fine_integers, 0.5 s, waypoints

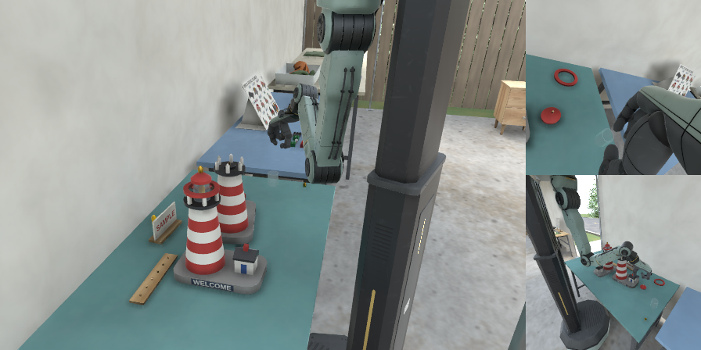R 459 -332 227, -2 0 -100, 93 -37 -2, 13, tips 22 34 129, 23 79 131, 8 53 89, -13 49 80. Base. Camera -344 964 810, 51 -75 -42, -82 -57 1
45941,-33192,22658,-25938,-17496,163,1332,2188,3368,12884,2318,7939,13060,812,5283,8947,-1314,4881,7951,0,0,0

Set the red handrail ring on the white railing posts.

63231,-27206,14897,-24418,-19720,-48,1303,2197,3300,12885,2265,7864,13048,812,5253,8903,-1316,4881,7889,1,0,0
